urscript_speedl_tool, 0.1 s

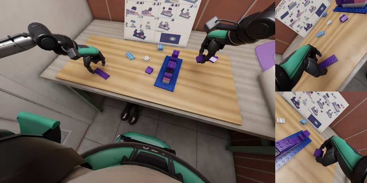R 265 300 329, 0 100 1, 11 -1 99, 15, tips 17 26 125, 17 67 126, 6 45 63, -10 43 56, -22 42 51. L -214 359 343, -3 100 -5, -61 -6 -79, 32, tips 15 -14 124, 15 -79 125, 6 -44 74, -10 -40 66, -21 -39 59. Base. Camera 420, -4 87 49, 100 4 0

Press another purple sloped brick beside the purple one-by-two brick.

speedl(in_tool([0.082, -0.032, -0.014, 0.00, -0.01, -0.73]), a=5) # right
rq_move(255) # right
set_thumb([0.000, 0.000, 0.000]) # right
set_index([0.000, 0.000, 0.000]) # right
set_middle([0.000, 0.000, 0.000]) # right
set_ring([0.000, 0.000, 0.000]) # right
set_little([0.000, 0.000, 0.000]) # right
speedl(in_tool([0.000, 0.000, 0.000, 0.00, 0.00, 0.00]), a=5) # left
rq_move(170) # left
set_thumb([0.000, 0.000, 0.000]) # left
set_index([0.000, 0.000, 0.000]) # left
set_middle([0.000, 0.000, 0.000]) # left
set_ring([0.000, 0.000, 0.000]) # left
set_little([0.000, 0.000, 0.000]) # left
set_base([0.000, 0.000, 0.00])
